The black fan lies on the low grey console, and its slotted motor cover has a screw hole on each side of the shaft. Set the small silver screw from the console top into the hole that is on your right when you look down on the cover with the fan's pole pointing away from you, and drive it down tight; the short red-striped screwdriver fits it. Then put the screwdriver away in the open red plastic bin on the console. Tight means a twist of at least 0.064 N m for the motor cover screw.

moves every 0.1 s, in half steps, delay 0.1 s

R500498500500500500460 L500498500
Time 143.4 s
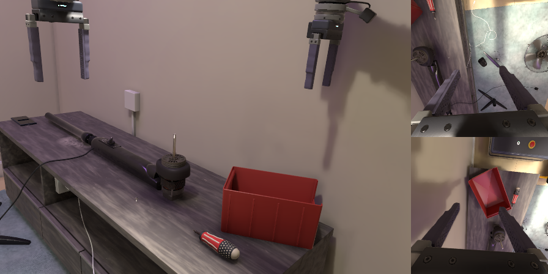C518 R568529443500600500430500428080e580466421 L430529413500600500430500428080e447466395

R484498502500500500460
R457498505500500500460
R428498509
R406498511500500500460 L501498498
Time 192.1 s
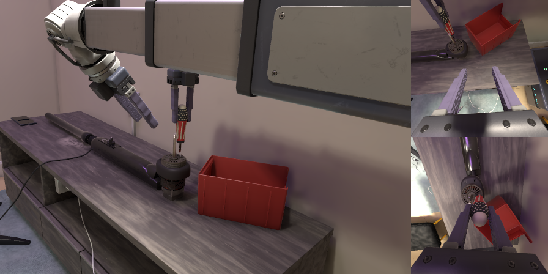C518 R486564475501600500584500554033e504502457 L470551421544578545571500430050e461502376

R502506501 L501506498
hold
hold
R500502500
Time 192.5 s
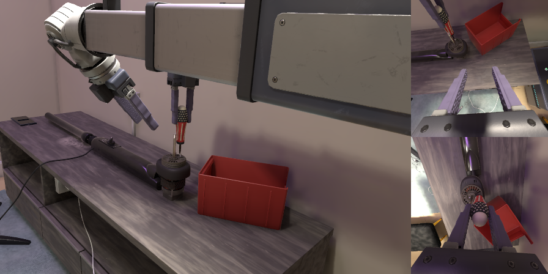C518 R486565475500600500584500554033e504503458 L470552420544578545571500430050e461503376

hold
hold
R502502501500550500500
R502502501500600500500
R502502501498622499500
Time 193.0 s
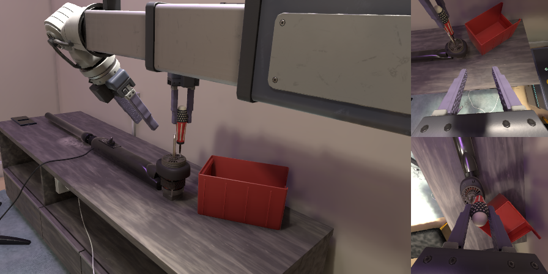C518 R486565475500600500590500543033e504503457 L470552420544578545571500430050e461503376

R500502500498626499500
R500502500498626499500
R501502498499626497500
R501502498498626499500
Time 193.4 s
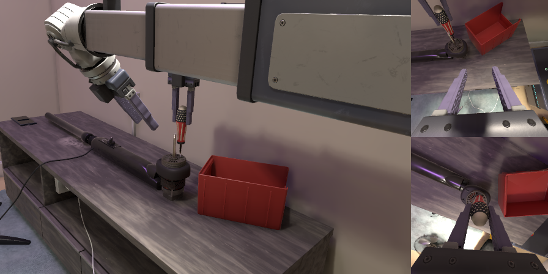C518 R486565475500600500586500448033e504503458 L470552421544578545571500430050e461503376

R501502498500626500500
R501502498498626499500
R498502499498626499500
R498502499498624499500
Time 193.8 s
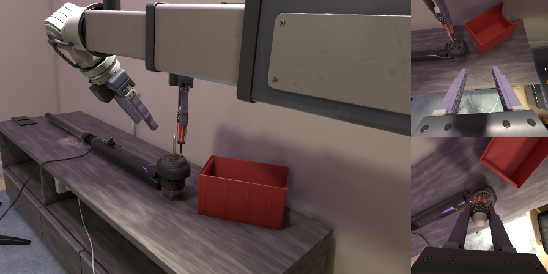C518 R486565475500600501513501401033e504503457 L470552421544578545571500430050e461503376

R498500499500626500500
R498500499500628500500
R500500500499626502500
R500500500499626502500
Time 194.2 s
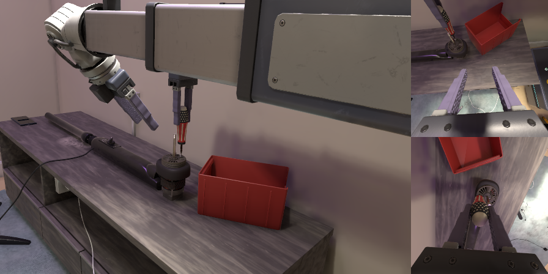C518 R486565474501600501439501420033e504503457 L470552421544578545571500430050e461503376

R498500499499624502500
R498500499500626500500
R498500499500626500500
R497500501500628500500
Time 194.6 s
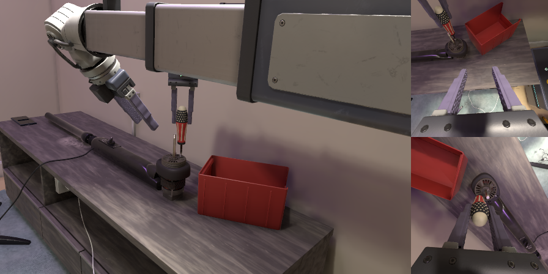C518 R486565474500600500400500497033e504503457 L470552421544578545571500430050e461503376

R499500502500626500500
R499500502500626500500
R499500502500626500500
R499500502500626500500
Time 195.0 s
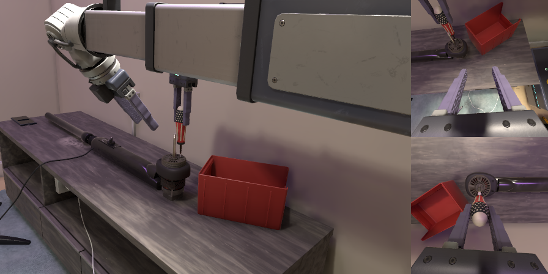C518 R486566474500600500445501584033e503503457 L470552421544578545571500430050e461503376

R500500500502626501500
R500500500502628501500
R500500500500618500500
R501500503500576500500
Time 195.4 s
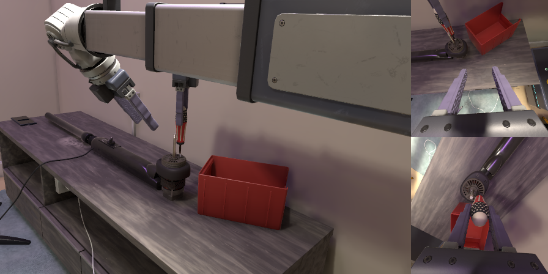C518 R486566475500600500531500595033e504503457 L470552421544578545571500430050e461503376

hold
R500500500
hold
hold
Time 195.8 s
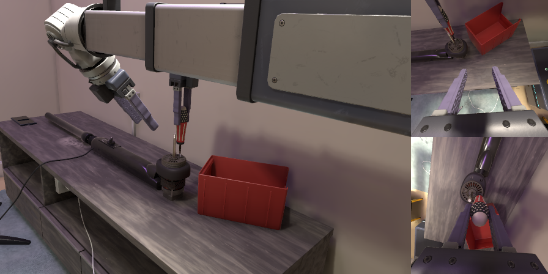C518 R486566475500600500551500586033e504503457 L470552421544578545571500430050e461503376

R500498500 L499498502
R500494500 L499494502
R500492500 L502492501
hold
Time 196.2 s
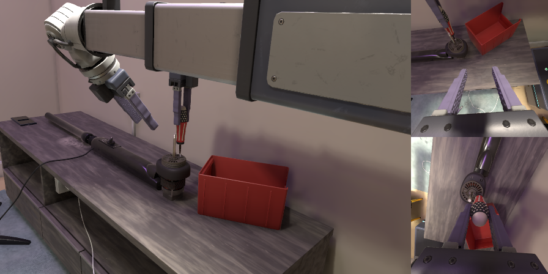C518 R486565475500600500551500586033e504503457 L470551421544578545571500430050e461503376

hold
hold
R502496501500452500500
R502496501500402500500
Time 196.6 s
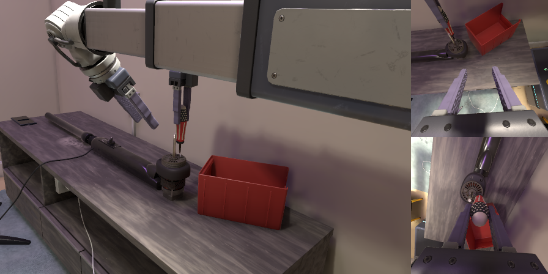C518 R486565475500600500549500587033e504502457 L470551421544578545571500430050e461502376

R500496500500376500500
R501496498498376499500
R501496498498376499500
R501498498500376500500
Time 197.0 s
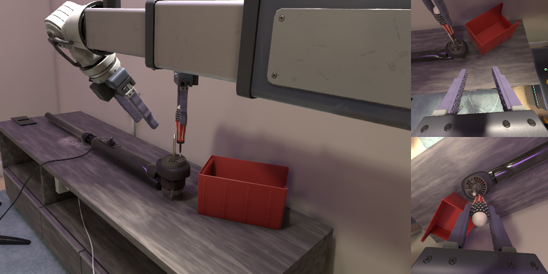C518 R486565475500600500475500597033e504502457 L470551421544578545571500430050e461502376

R501498498500376500500
R501496498500376500500
R500498500500374500500
R502498501499374502500
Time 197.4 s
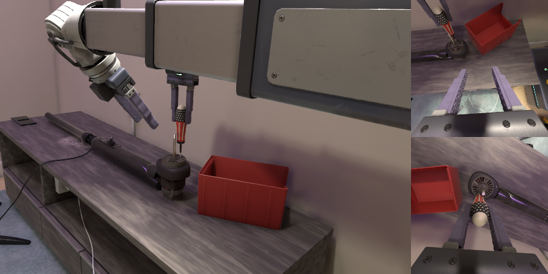C518 R486565475501600500409501542033e503502457 L470551421544578545571500430050e461502376

R502498501500376500500
R502498501500376500500
R501498498500376500500
R501498498500376500500
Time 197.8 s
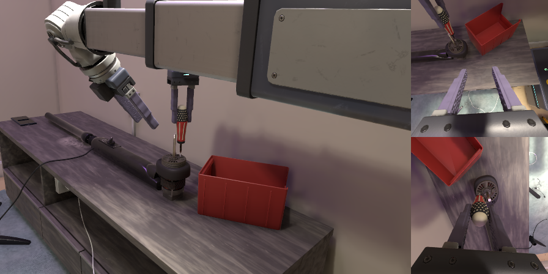C518 R486565475500600500416500445033e504502457 L470551421544578545571500430050e461502376

R500498500500376500500
R500498500500376500500
R502498501500376500500
R502498501500374500500
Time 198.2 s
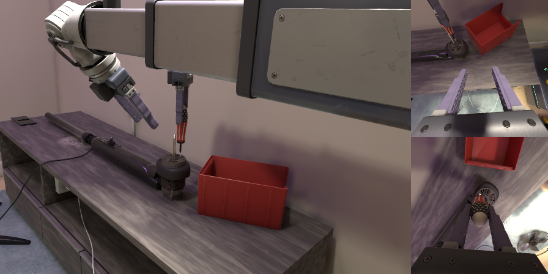C518 R486565475500600500491500400033e504502458 L470551421544578545571500430050e461502376

R500498500500376500500
R500498500500376500500
R501498498500374500500
R500498500500376500500
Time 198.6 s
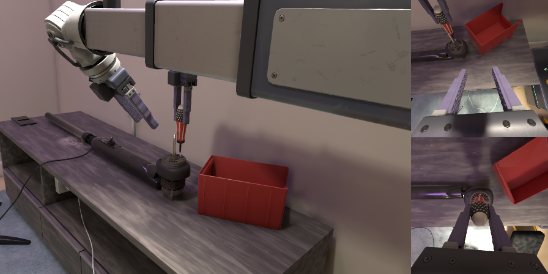C518 R486565475500600500572500430033e504502458 L470551421544578545571500430050e461502376

R500498500500376500500
R500498500499376502500
R501498498499376502500
R500498500500382500500
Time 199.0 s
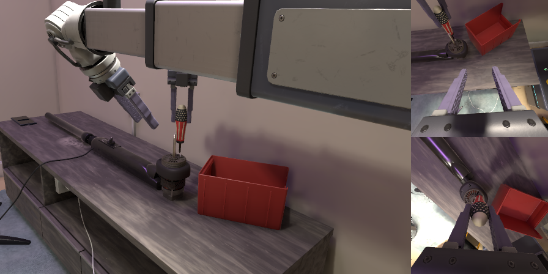C518 R486565475500600500600500501033e503502458 L470551421544578545571500430050e461502376

R500498500500424500500
R501498498500470500500
R503498499
hold
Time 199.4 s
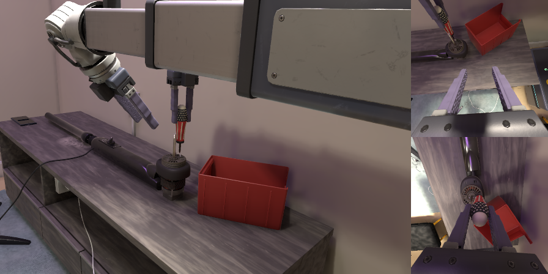C518 R486565475500600500584500555033e503502458 L470551421544578545571500430050e461502376

hold
L500498500
R500502500 L500502500
R500506500 L501506498
L501504498
hold
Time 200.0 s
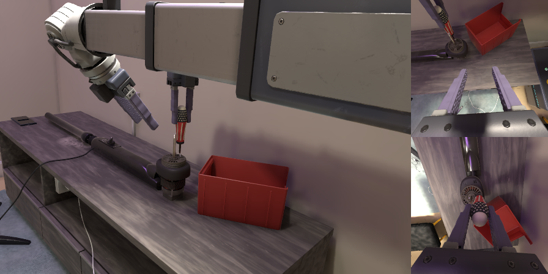C518 R486566475500600500584500555033e503503458 L470552421544578545571500430050e461503376

L499500502
hold
hold
R500500500498550499500
R500500500500600500500
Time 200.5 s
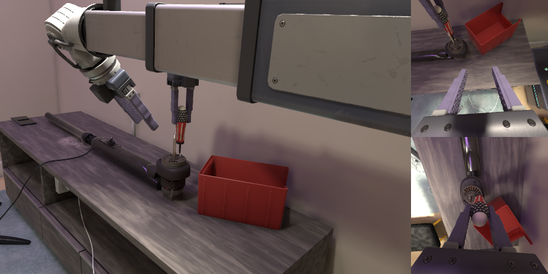C518 R486566475500600500585500552033e503503458 L470552421544578545571500430050e461503376

R501500498500624500500
R501500498500626500500
R500500500497626501500
R498500499497628501500
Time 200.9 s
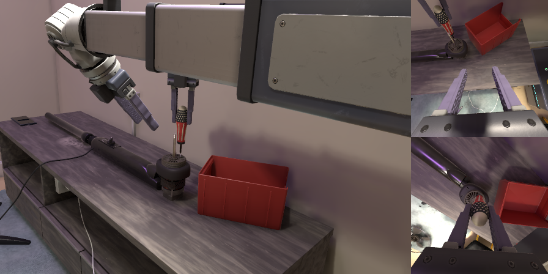C518 R486566475501600501595500469033e504503458 L471552421544578545571500430050e461503376

R498500499499626502500
R496500499500624500500
R496500499499626502500
R496500500499628502500
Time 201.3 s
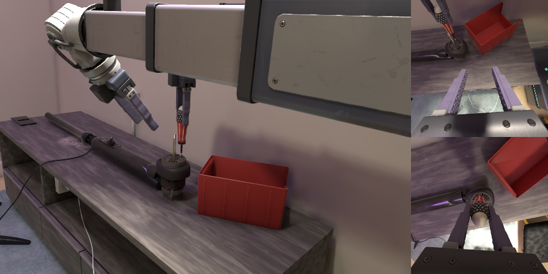C518 R486566475501600500535499406033e504503458 L471552421544578545571500430050e461503376

R497500501501626503500
R497500501501626503500
R497500501502626501500
R497500501502624501500
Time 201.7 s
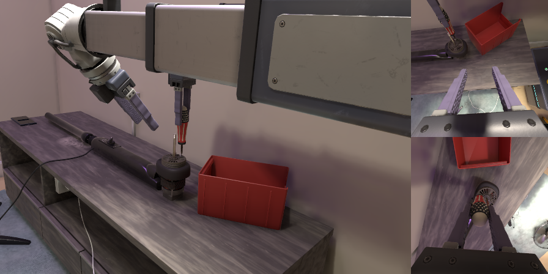C518 R486566475501600500458500409033e504503458 L470552421544578545571500430050e461503376

R497500501502626501500
R497500501502626501500
R497500503502626501500
R499500504504626501500
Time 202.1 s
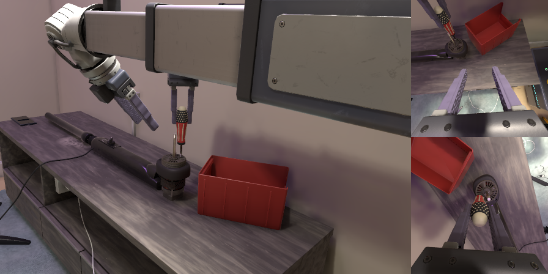C518 R486566475501600499401501487033e503503458 L470552421544578545571500430050e461503376

R499500502504626501500
R499500504504626501500
R499500504502626501500
R499500504502626501500
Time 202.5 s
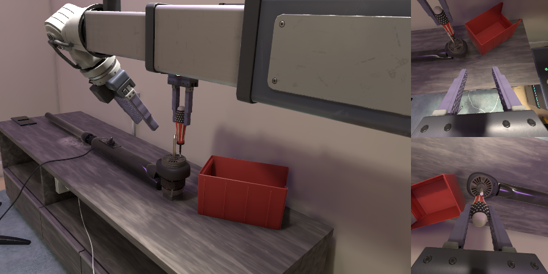C518 R486566475500600499428501569033e503503458 L470552421544578545571500430050e461503376

R499500504503626499500
R499500502503626499500
R501500503503626499500
R501500503502620501500
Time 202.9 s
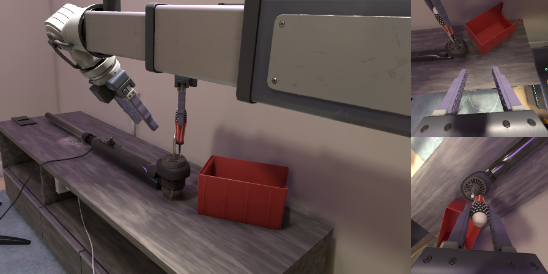C518 R486566475500600499509501600033e503503458 L470552421544578545571500430050e461503376

R501500503502576501500
R499500502502532501500
hold
hold
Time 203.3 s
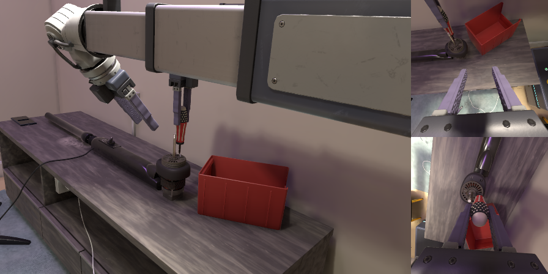C518 R486566475500600500551500586033e504503458 L470552421544578545571500430050e461503376

R499498502
R499496502500500500500 L500496500
R499492502 L500492500
L500492500
hold
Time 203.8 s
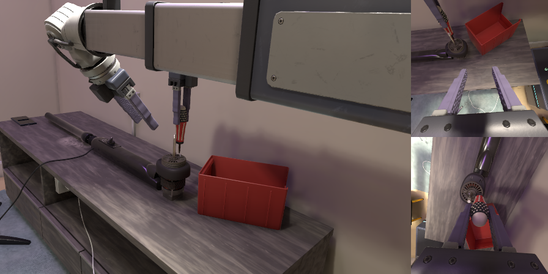C518 R485565475500600499552500586033e503503458 L470551421544578545571500430050e461503376

R503496499
hold
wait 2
R501496498500450500500
R500496500500400500500
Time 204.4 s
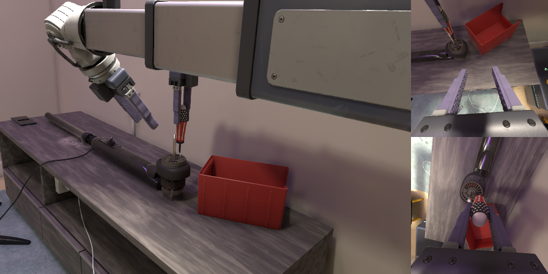C518 R486565475500600500552500586033e504502458 L470551421544578545571500430050e461502376

R500496500500378500500
R502496501500378500500
R503496499500376500500
R500496500500376500500
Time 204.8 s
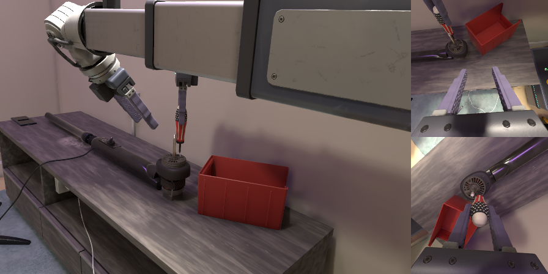C518 R486565475500600500487500599033e503502458 L470551421544578545571500430050e461502376

R500496500499374502500
R500496500499374502500
R501496498500376500500
R501496498500376500500
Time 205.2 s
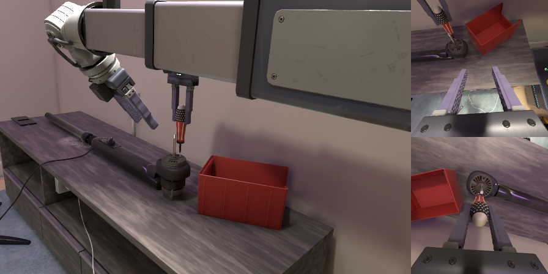C518 R486565476500600500409500541033e504502458 L470551421544578545571500430050e461502376

R501496498500374500500
R500496500500374500500
R501496498500376500500
R501496498500376500500
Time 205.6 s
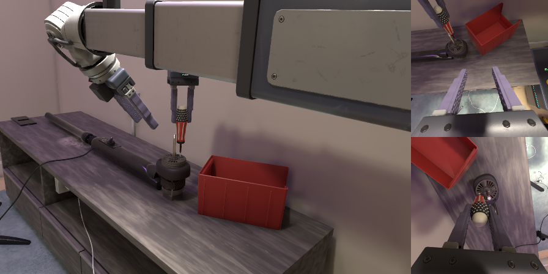C518 R486565475500600500411500455033e504502458 L470551421544578545571500430050e461502376

R501496498500378500500
R501496498500376500500
R501496498500374500500
R501496498500374500500
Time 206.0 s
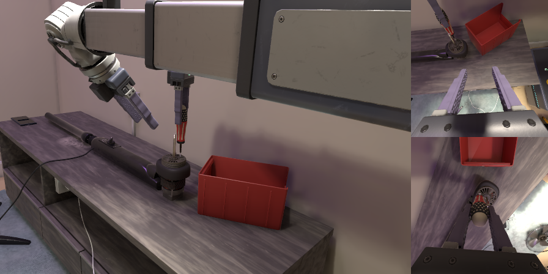C518 R486565475500600500479500402033e503502458 L470551421544578545571500430050e461502376

R503496499500376500500
R503496497500374500500
R503496497499374502500
R503496499499376502500
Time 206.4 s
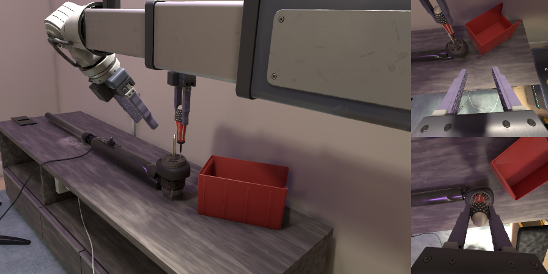C518 R486565475501600500564499423033e503502458 L470551421544578545571500430050e461502376

R502496501500376500500
R503496499500376500500
R503496499500374500500
R503496499499382502500
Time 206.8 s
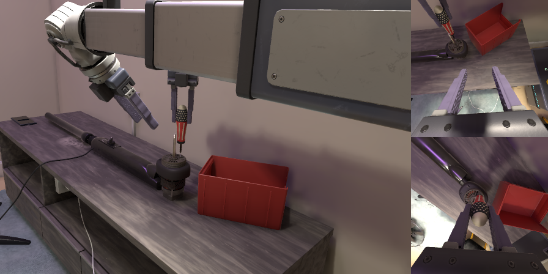C518 R486565475500600500600499490033e504502457 L470551421544578545571500430050e461502376

R503496499500426500500
R501496498500472500500
hold
R500496500
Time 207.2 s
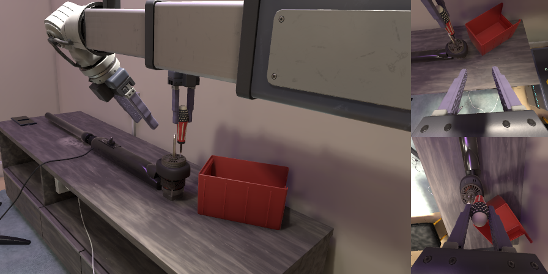C518 R486565475501600500584500554033e504502457 L470551421544578545571500430050e461502376

hold
R502498501
R501502498 L501502498
R501506498 L501506498
hold
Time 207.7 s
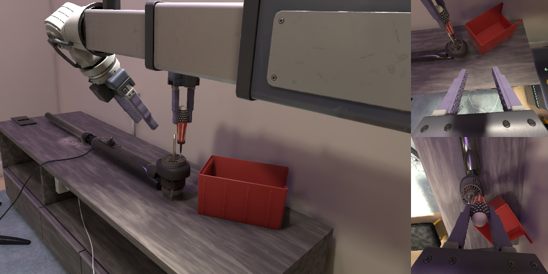C518 R486565475500600500584500554033e504502457 L470551421544578545571500430050e461502376

hold
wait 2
R500500500 L500500500
hold
hold
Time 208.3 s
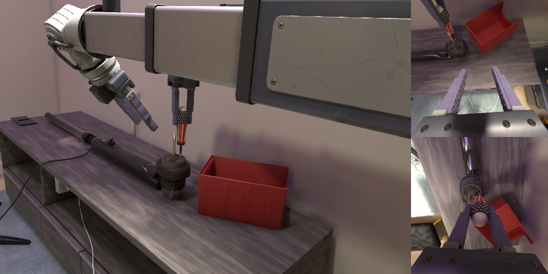C518 R486566475500600500584500554033e504503457 L470552421544578545571500430050e461503376

hold
R500500500500550500500
R500500500500600500500
R500500500500622500500
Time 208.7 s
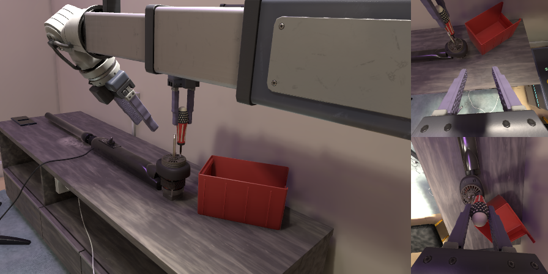C518 R486566475500600500590500544033e504504457 L470552421544578545571500430050e461504376

R499500502500624500500
R499500502500624500500
R499500502501626498500
R499500502501626498500
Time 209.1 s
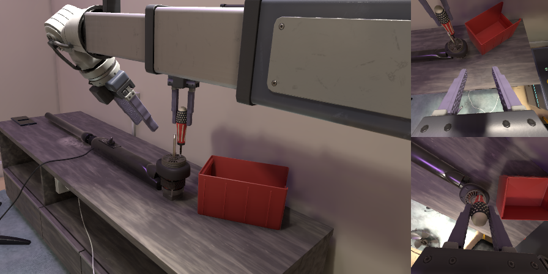C518 R486566474500600499591500459033e504504458 L470552421544578545571500430050e461504376

R499500504501626498500
R499500504501626498500
R501500503503628499500
R501500503503626499500
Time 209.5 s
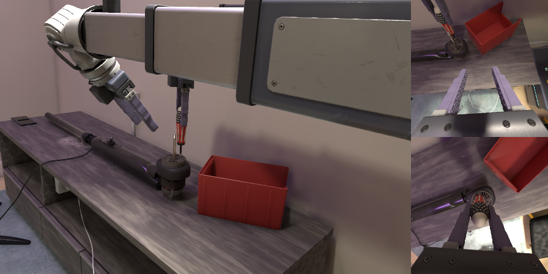C518 R486566475500600499525499403033e504504458 L470552421544578545571500430050e461504376

R503500503503626499500
R502500505501626498500
R503500503501626498500
R503500503501626498500
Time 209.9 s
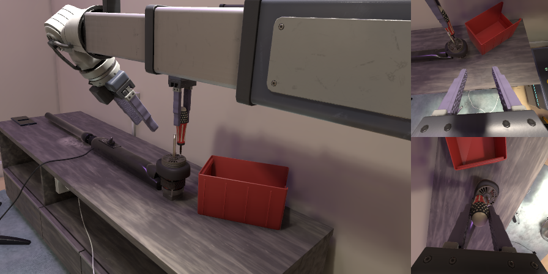C518 R486566475500600499439499420033e504504458 L470552421544578545571500430050e461504376

R504500501501626498500
R504500501501626498500
R504500501501626498500
R504500501501626498500
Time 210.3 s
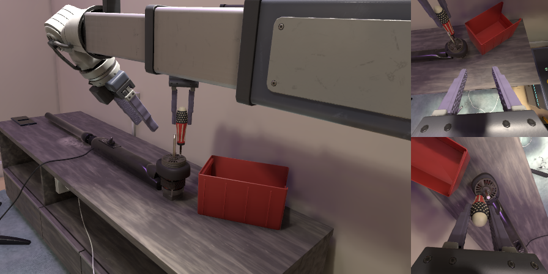C518 R486566475499600499400499498033e504504458 L470552421544578545571500430050e461504376

R504500501501626498500
R503500499501626498500
R503500499501626498500
R503500499501626498500
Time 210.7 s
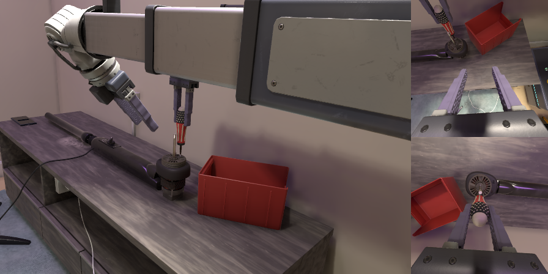C518 R486566475500600500436500577033e504504458 L470552421544578545571500430050e461504376

R503500499501626498500
R501500498501626498500
R501500498501616498500
R500500500500576500500
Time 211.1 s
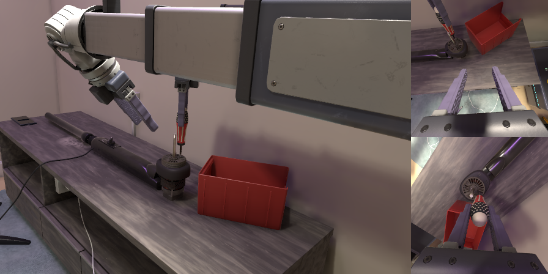C518 R486566475500600500520500598033e504504457 L470552421544578545571500430050e461504376

R502500501500532500500
hold
hold
hold
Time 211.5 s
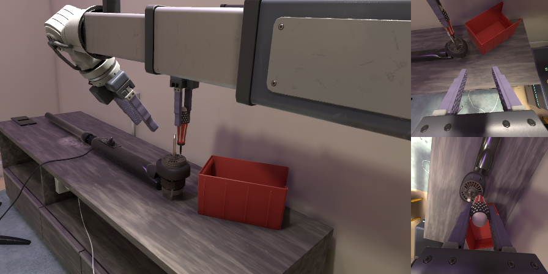C518 R486566475500600500551500586033e504504458 L470552421544578545571500430050e461504376

R500496500 L502496501
R500492500 L502492501
hold
hold
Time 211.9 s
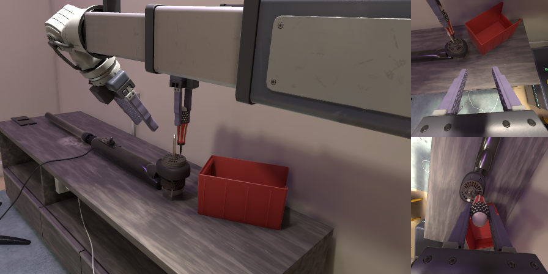C518 R486566475500600500551500586033e504503457 L470552421544578545571500430050e461503376

hold
R502496501500450500500
R502496501500400500500
R502496501500376500500
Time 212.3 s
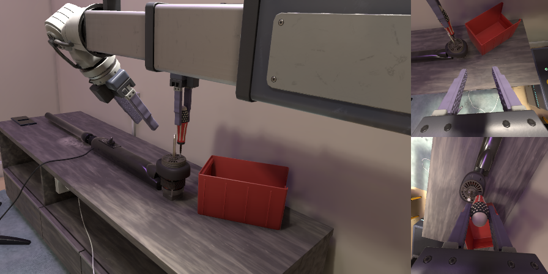C518 R486566475500600500541500591033e504503457 L470552421544578545571500430050e461503376

R500496500500376500500
R500496500500376500500
R500496500498376499500
R500496500498376499500
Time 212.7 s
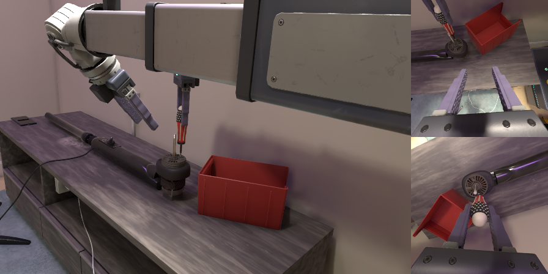C518 R486566475500600500454500589033e504503457 L470552421544578545571500430050e461503376

R500496500499374502500
R500496500499376502500
R501496498500376500500
R499496497500376500500
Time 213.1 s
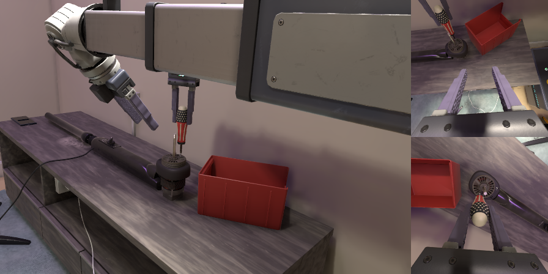C518 R486566475500600500402500520033e504503458 L470552421544578545571500430050e461503376

R499496497500376500500
R498496499500376500500
R500496500500374500500
R501496498500374500500
